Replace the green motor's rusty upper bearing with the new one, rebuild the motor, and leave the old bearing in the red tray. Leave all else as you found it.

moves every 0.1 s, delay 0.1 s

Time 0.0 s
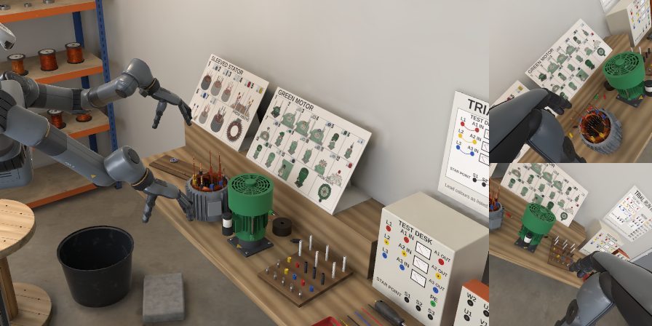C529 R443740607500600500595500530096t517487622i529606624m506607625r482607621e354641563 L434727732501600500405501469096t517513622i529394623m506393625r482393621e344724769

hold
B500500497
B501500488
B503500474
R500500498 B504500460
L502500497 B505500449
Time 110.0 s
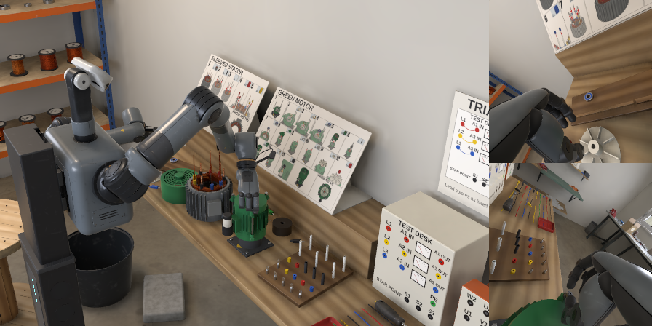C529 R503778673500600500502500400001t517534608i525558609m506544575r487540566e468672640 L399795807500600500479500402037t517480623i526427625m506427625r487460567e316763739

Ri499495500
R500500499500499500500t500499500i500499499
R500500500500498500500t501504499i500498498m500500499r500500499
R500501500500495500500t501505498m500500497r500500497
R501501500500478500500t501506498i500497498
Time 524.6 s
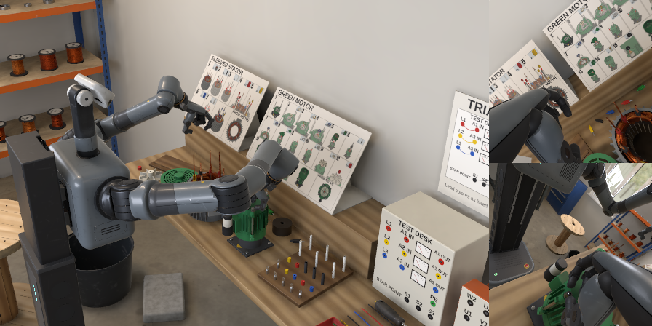C529 R504778674500600501409500541004t517531607i525561609m506544574r487540566e488713589 L453752767500600500421500438029t517484608i527422609m506456575r487460566e358754767

R500501499499477500500
hold
hold
hold
hold
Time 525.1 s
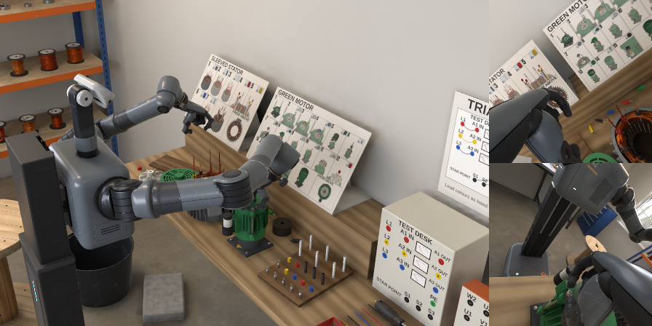C529 R504778674500600500401500512004t517531607i525561609m506544574r487540566e490714599 L452752767500600500421500438029t517484608i527422609m506456575r487460566e358754767

Rt500505500i499495500
R499500500500502500500
Ri499495500
R500500499500502500500t500498500i499495500
Rt501499500i500499500
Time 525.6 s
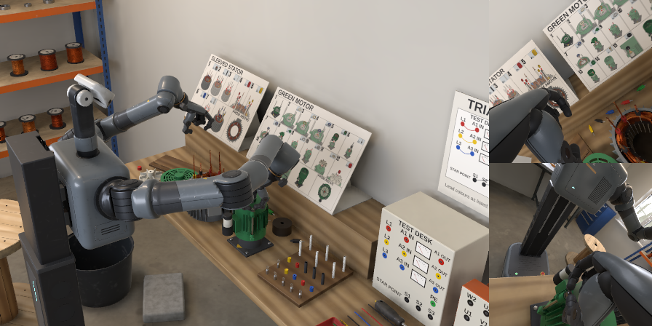C529 R504778674500600500401500514000t517534608i525556609m506544574r487540566e490714598 L453752767500600500421500438029t517484608i527422609m506456575r487460566e358754767

R500500500499502500500t501503499i500497498
Rt501505498i500497497m500500497r500500498
R501500500500505500500i500496498r500500497
R501500500500522499500m500500497
R501501500500540499500m500500497r500500497e493491468
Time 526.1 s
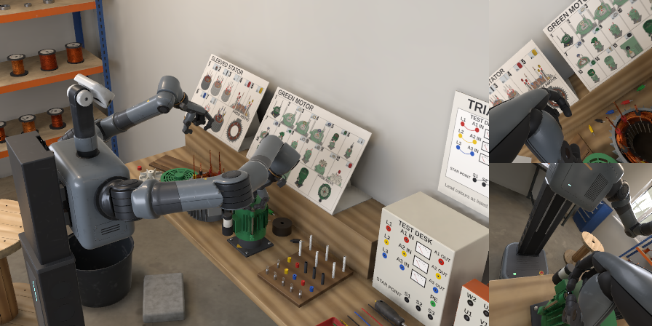C529 R504778674500600499404500529000t517535607i525555609m506544572r487540564e489714595 L453752767500600500421500438029t517484608i527422609m506456575r487460566e358754767

R501501500500549500500t501505498i500495497m500500497r500500497
R502501499500551500500t501506498i500494497m500500497
R502501499500551500500i499493496m500500497r500500497e482485462
R502501499500550499500t501507497m500500497
R502500499500545499500t502508497i500492495m500500497r500501497e482483475
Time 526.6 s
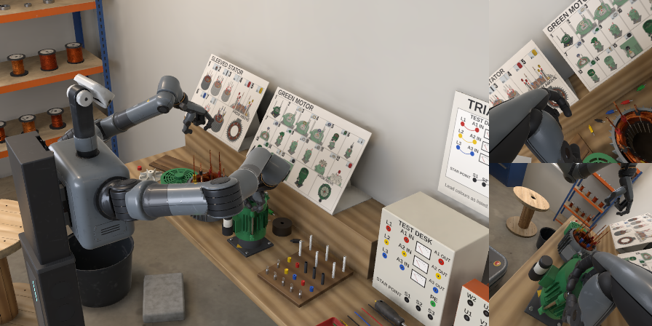C529 R505778674500600499465501594000t517535607i525555609m506544567r487540560e481706575 L452752767500600500421500438029t517484608i527422609m506456575r487460566e358755767

R501500499501540500500t502509497m500500497
R501500499500537500500t502509496i499491494m500501498
R501500499500535500500m500501498r500501499
R500500499500534499500
R500500499500535499500e497498495
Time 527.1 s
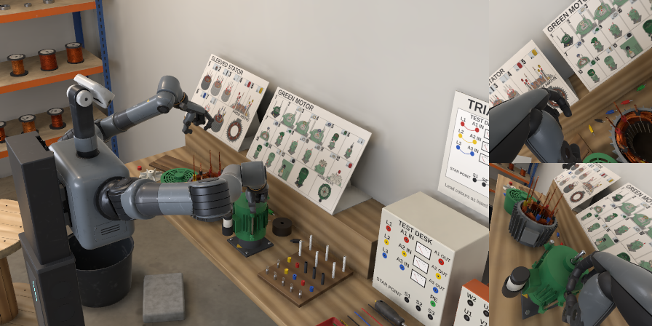C529 R505778673500600499532501595000t517535607i525555609m506545563r487542557e476703568 L452752767500600500421500438029t517484608i527422609m506456575r487460566e358755767

R500500499501539500500r500501499
R500500499500543500500
R500500499500547499500
R500500499500550499500e515496530
R500500499500550499500
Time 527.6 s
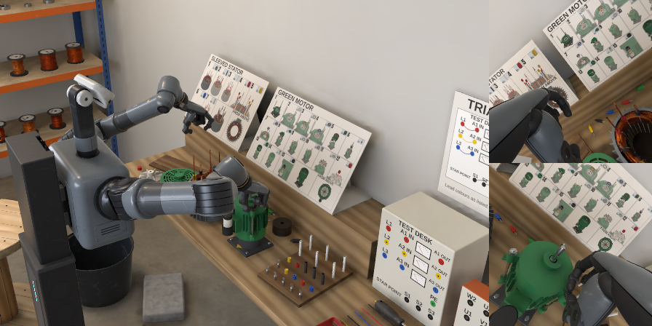C529 R505778672500600500591500542000t517535607i525555609m506545563r486543556e480703575 L452752767500600500421500438029t517484608i527422609m506456575r487460566e358754767

R500501499499551500500
R500501499499551500500e513493550
R500501500499552500500
R499501500498552500500
R499501500498551500500e505501544
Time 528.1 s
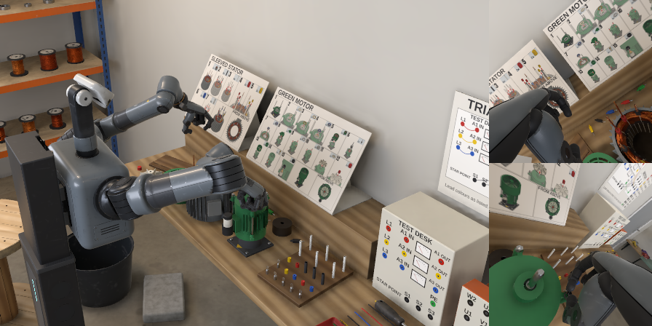C529 R504778672500600501588500452000t516534607i525555609m506545563r486543556e486700598 L452752767500600500421500438029t517484608i527422609m506456575r487460566e358754767

R499501500499551500500
R499500500499549500500e495491538
R499500500499533501500e493486528
R500500500499513501500
hold
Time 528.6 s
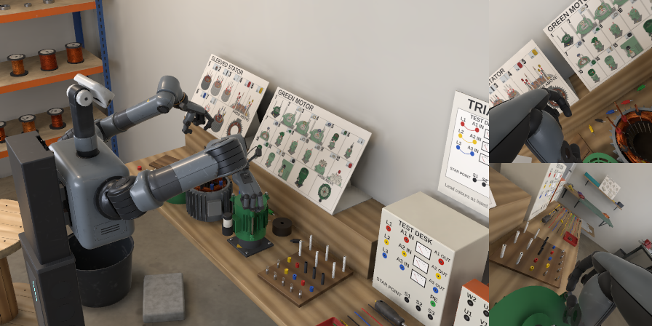C529 R504778672501600500539500408000t516534607i525555609m506545563r486543556e485697613 L452752768500600500421500438029t517484608i527422609m506456575r487460566e358754767

hold
Rt502508497i499493496
R500500500500499501500t501503499i500497499e497494503
R500500500500498501500t500499500i500501500e495491504
Rt500498500e496493504
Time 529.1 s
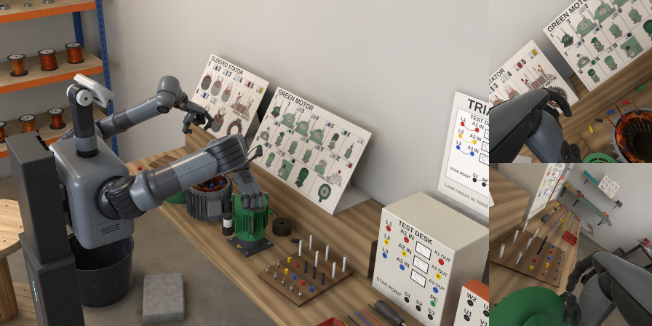C529 R504778672500600500540500409000t516534607i525554609m506545563r486543556e484695614 L452752767500600500421500438029t517484608i527422609m506456575r487460566e358754767

R500501500499498500500t500498500i500503500
R501501500500495500500t500497500i500503500
R501500499500478500500t500497500i500503500
R501500499500460501500i500502500
R501500499500451501500i500503500m500500501r500500501
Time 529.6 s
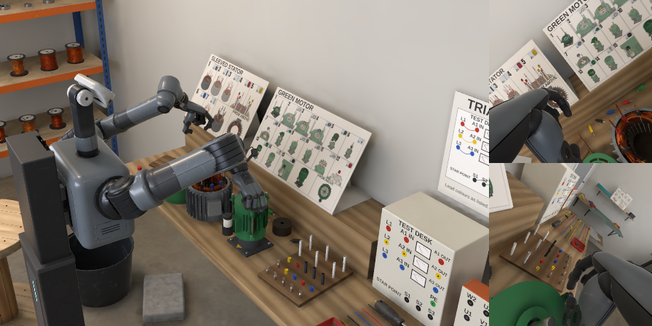C529 R505779672500600500560500420004t515531607i525558609m506545563r486543556e483694612 L453752768500600500421500438029t517484608i527422609m506456575r487460566e358754767

R501500499501449500500t501501500m500499505r500499505
R501499500501449500500m500498507
R501500501501450500500m500498508r500499505
R501500501501450500500t501501500m500500506r500499505e491508451
R501500501501449501500m500501504r500499505
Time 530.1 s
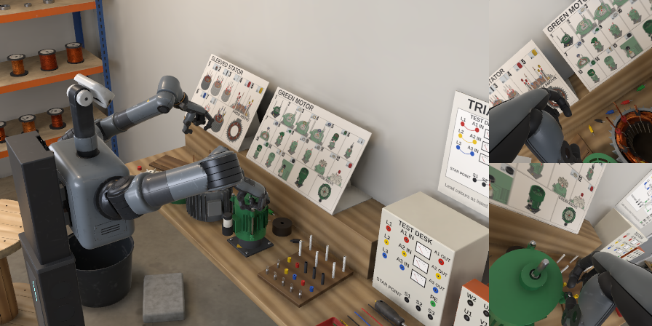C529 R505779672500600499599500510004t516531607i525561609m506543572r487541563e481696585 L453752767500600500421500438029t517484608i527422609m506456575r487460566e358754767

R501499501501449501500m500501503
R501499501501450500500e485507465
R501500501501454500500
R501499502501458501500
R501499501500462501500
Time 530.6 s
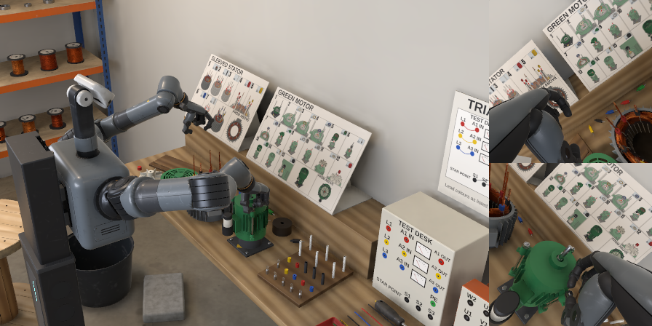C529 R505778673500600499555501583004t517532607i525561609m506544575r487541566e475699570 L452752767500600500421500438029t517484608i527422609m506456575r487460566e358755767

R501500501500466500500
R501500501501469500500
R501500501500468500500e507508505
R499500501500466500500e512520505
R498501501500463501500e515523509
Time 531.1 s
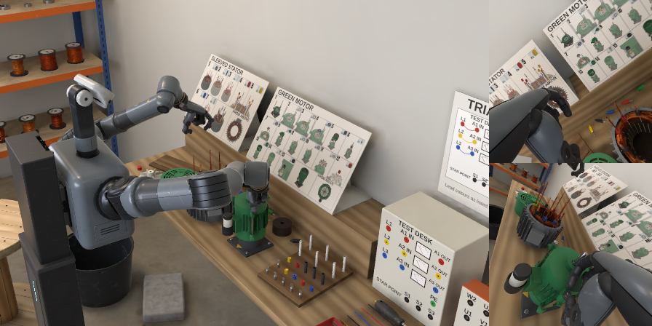C529 R505778674501600499497501600004t517532607i525561609m506544575r487541566e477701572 L452752767500600500421500438029t517484608i527422609m506456575r487460566e358754767

R498501501500460501500
R497500501500454501500
R497500501500449501500
R498500501500448501500e517513539
R498501500500448501500
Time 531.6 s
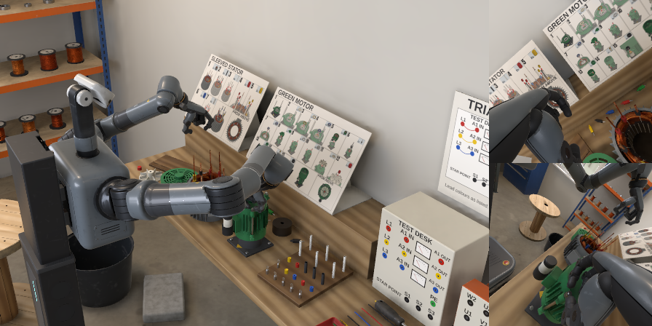C529 R504779674500600500423500564004t517532607i525561609m506544575r487541566e487710586 L453752767500600500421500438029t517484608i527422609m506456575r487460566e358754767

R498500500500449500500
R498500499499459500500e507508534
R500500499499478499500
hold
R500500498499499500500
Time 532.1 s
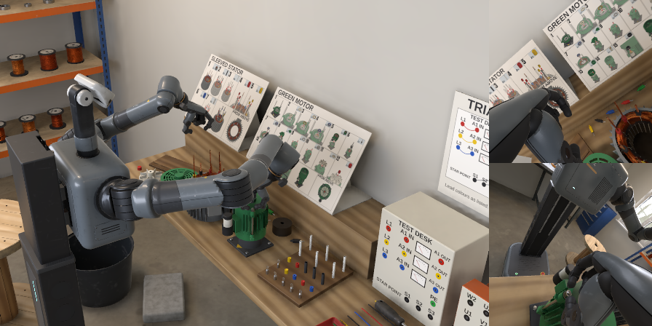C529 R504779674500600501401500512004t517532607i525561609m506544575r487541566e490714599 L452752768500600500421500438029t517484608i527422609m506456575r487460566e358754767

hold
hold
R500500501500501499500t500505500i499495500
hold
R500499499500502500500
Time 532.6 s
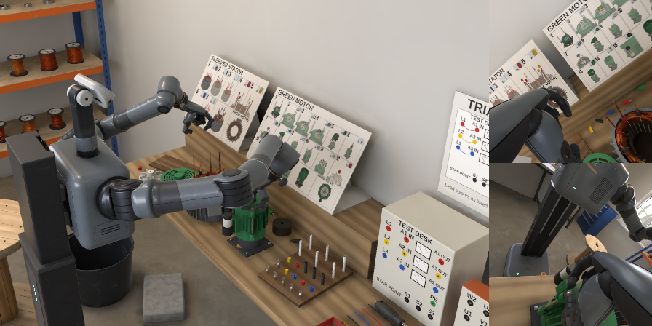C529 R504779674500600500401500513000t517535608i525557609m506544575r487541566e490714599 L453752767500600500421500438029t517484608i527422609m506456575r487460566e358754767

Rt500498500i499495500
R500500500500502500500t501500499i500499499
R500501500500502500500t501503498i500497498m500500498r500500499
R500501500500502500500i500497497m500500497r500500497
R500500500500505500500t501505499i500495498
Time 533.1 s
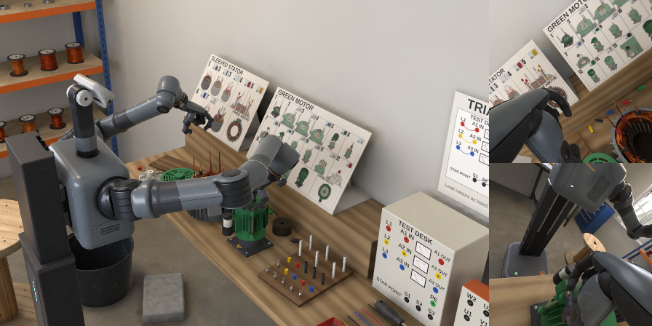C529 R504779674500600500401500516000t517535607i525555609m506544573r487541565e490714598 L452752767500600500421500438029t517484608i527422609m506456575r487460566e358754767

R501501500500522500500t501506498i500494497m500500497r500500497
R501501500500540500500m500500497r500500497e493491469
R502501500500549500500t501507497i500493496m500500497
R502501500500551500500m500500497r500500497
R502501499500551500500t501508497i499492496m500500497e482485462
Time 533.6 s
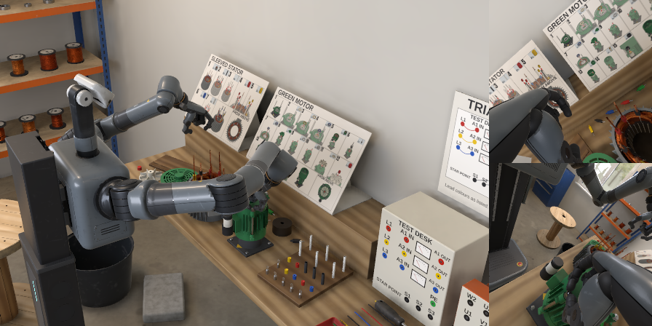C529 R505778674500600500433500575000t517535607i525555609m506544569r487541561e485710583 L452752767500600500421500438029t517484608i527422609m506456575r487460566e358754767

R502501499499550500500t501509496m500500497r500501498
R502501499500545500500
R501501499500539499500i499491495m500500497r500501498e485485482
R501501499500535499500
R501501499500534500500
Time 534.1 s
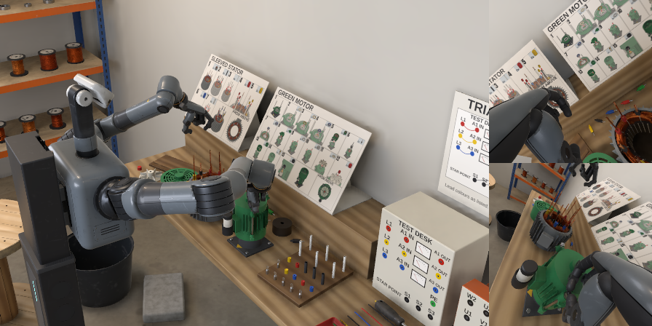C529 R505778674500600499506501600000t517535607i525555609m506544564r487542558e477702571 L452752767500600500421500438029t517484608i527422609m506456575r487460566e358754767

R501500499500534500500t502509496m500501499r500501499
R500500499500535499500e497499496
R500500499500538499500
R500500499500541500500
R500501499500545500500
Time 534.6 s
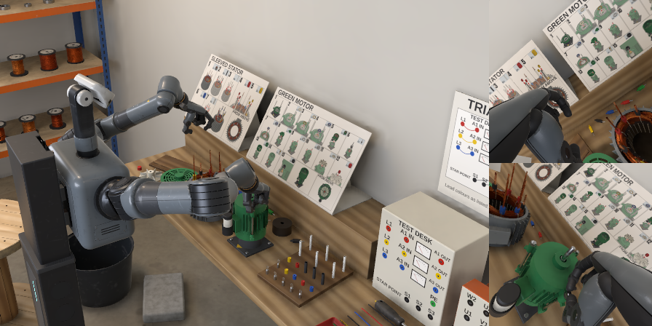C529 R505778673499600499568501573000t517535607i525555609m506545563r486543557e476702569 L453752767500600500421500438029t517484608i527422609m506456575r487460566e358754767

R500501499500548499500e513496527
R500501499500551499500
R500501499499551499500
R500501499499551500500e513491549
R500501500499551500500
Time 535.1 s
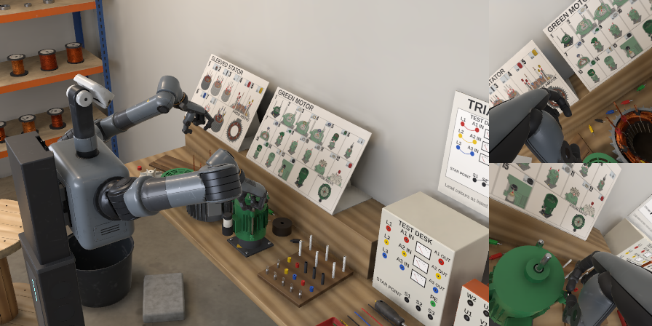C529 R505778672500600501600500500000t516535607i525555609m506545563r486543557e482700583 L452752767500600500421500438029t517484608i527422609m506456575r487460566e358755767

R499501500498551500500
R499501500498551500500
R499501500498551500500e503502541
R499501500498550500500e498496539
R499501501499536500500e495493528
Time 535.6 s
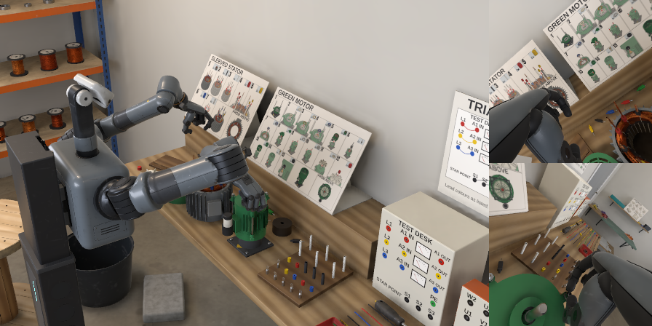C529 R504778672500600501559500420000t516534607i525554609m506545563r486543557e486699606 L452752767500600500421500438029t517484608i527422609m506456575r487460566e358754767

R500500500499517501500
hold
hold
R501501500500499500500i499493495e499497502
Rt502504498i500497498e497493503
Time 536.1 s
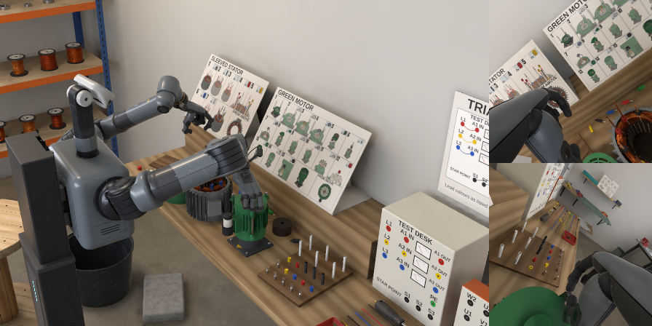C529 R504778672500600500539500408000t516535607i525555609m506545563r486543557e485697613 L452752767500600500421500438029t517484608i527422609m506456575r487460566e358754767

R501501500500498501500t500499500i500501500
R501501500499498501500e497494503
Rt500498500i500502500e497495503
R500500499500495500500t500497500i500503500
R500500499500478500500t500496500i500504500
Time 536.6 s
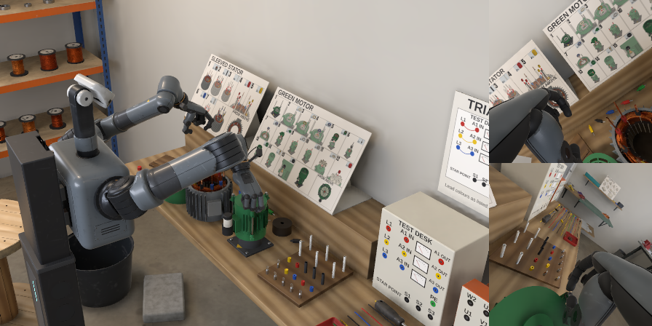C529 R504779672500600500543500410002t516533607i525556609m506545563r486543557e483694614 L453752767500600500421500438029t517484608i527422609m506456575r487460566e358755767

R501500499500460501500t500496500
R502500499500451501500t501499500i500503500m500499505r500499504
R501500499501449500500t501501500i500502500m500498507r500499505
R501500500501449500500m500498507r500499505
R501500501500450500500m500500506r500499505
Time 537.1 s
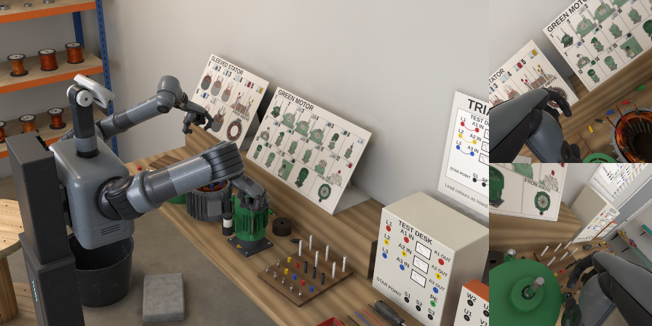C529 R505779672500600500594500465005t516530607i525560609m506543569r487542561e483694600 L452752767500600500421500438029t517484608i527422609m506456575r487460566e358755767

R501500501500450500500t501501500m500501505r500499505e491507452
R501500501501449501500r500499504
R501499501501449501500
R501500501501450501500e486507465
R501500501501454501500
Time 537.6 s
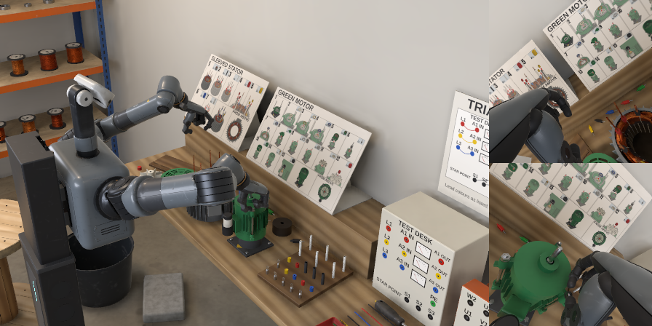C529 R505779673500600499578501562004t517531607i525561609m506544575r487540567e477699573 L453752767500600500421500438029t517484608i527422609m506456575r487460566e358755767

R501499502501459500500
R501499501501462500500
R501500500501466501500
R501500501500468501500
R500500502500469500500e507507506
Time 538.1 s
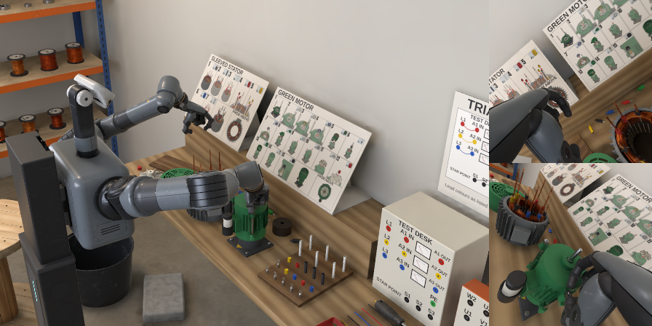C529 R505779673500600500521500598004t517531607i525561609m506544575r487540567e475697571 L452752767500600500421500438029t517484608i527422609m506456575r487460566e358754767

R499500502500466500500e512520504
R498501500500463501500e515524508
R498501500500459501500
R498500501500454500500
R497500502500450500500
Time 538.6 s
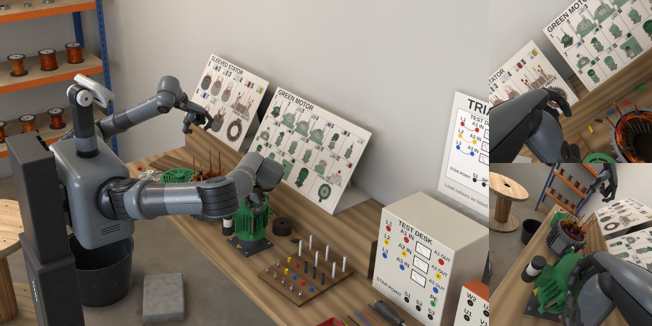C529 R505779674501600500453501588004t517531607i525561609m506544575r487540567e483707578 L453752767500600500421500438029t517484608i527422609m506456575r487460566e358754767

R497500501500448501500e517514538
R498501500500448501500
R499500499500449500500e512510544
R499500499499458500500
R499500499499478500500
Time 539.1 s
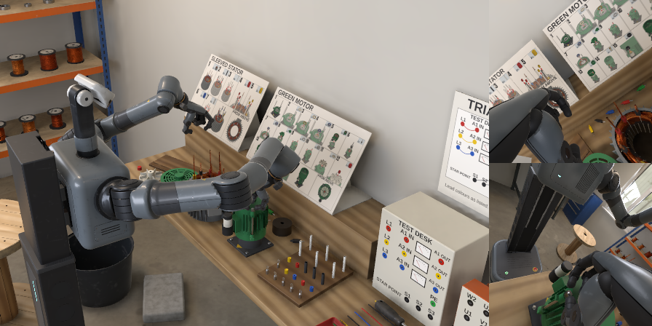C529 R504779674500600501402499518004t517531607i525561609m506544575r487540567e490714597 L453752767500600500421500438029t517484608i527422609m506456575r487460566e358755767

hold
hold
hold
hold
Rt500502501i500498500
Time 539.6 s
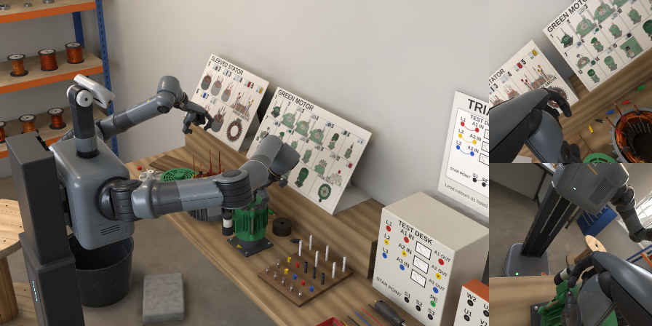C529 R504779674500600500401500512004t517531607i525561609m506544575r487540567e490714599 L453752767500600500421500438029t517484608i527422609m506456575r487460566e358755767

R500500501499501500500t500504501i500495500
R500499500500502500500t500504500
R500499499500502500500t500504500i500495500
R500500499500502500500t500499500i500495500
Rt500499499i500499499
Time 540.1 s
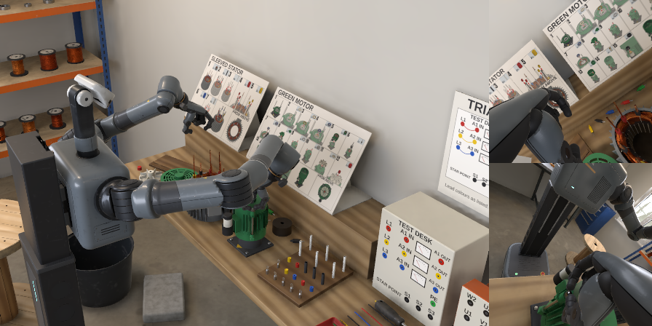C529 R504779674500600500401500515000t517535608i525555610m506544575r487540567e490714599 L453752767500600500421500438029t517484608i527422609m506456575r487460566e358755767

R500501500500502499500t501503497i500497497m500500499r500500499
R501501500500505499500m500500497r500500497
R501500500500522500500t501505498i500496498
R501500500500540500500t501504499m500500497r500500497e493491468
R502500500500549500500m500500497r500500497
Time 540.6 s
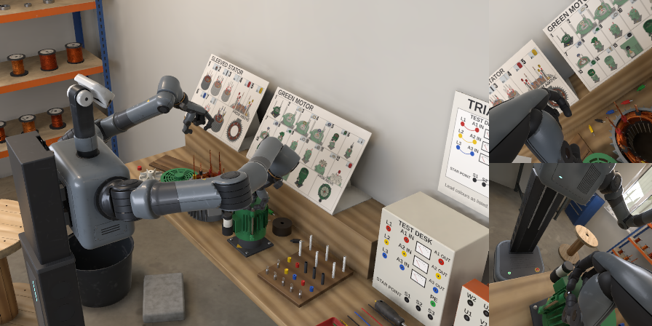C529 R504779674500600500411501546000t517535607i525555609m506544572r487540564e488712591 L453752767500600500421500438029t517484608i527422609m506456575r487460566e358754767

R502500500500550500500t501505499i500495498m500500497r500500497e485486461
R502500499500551500500t501506498i500494497m500500497r500500497
R502501499500550500500t501507497i499493496m500500497r500500497
R501501499500544499500t501508497i499492496m500500497e483484476
R501500499500538499500i499492495m500500497r500501498
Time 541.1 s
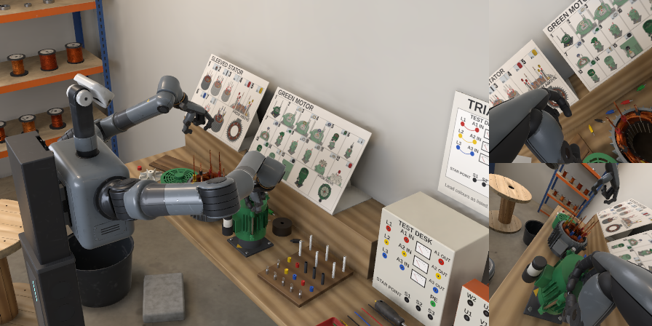C529 R505779674500600499481501598000t517535607i525555609m506544567r487540559e480704573 L452752767500600500421500438029t517484608i527422609m506456575r487460566e358754767

R501500499500535500500t501509496i499491494m500500497e488487488
R501500499500534500500i499490494r500501498
R501500499500534500500m500501498r500501499
R501500499500535500500e497500495
R500500499500538499500
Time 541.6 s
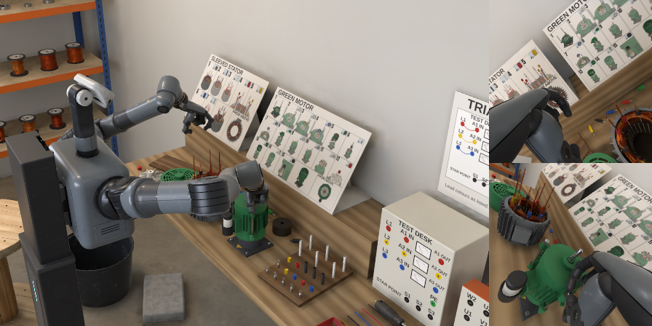C529 R505778673499600499543501590000t517535607i525555609m506545563r487542557e476701569 L452752767500600500421500438029t517484608i527422609m506456575r487460566e358754767

R500500499500541499500
R500500499501545500500
R500501499500548500500e514497527
R500501499500550499500
R500501499499551499500e515491544
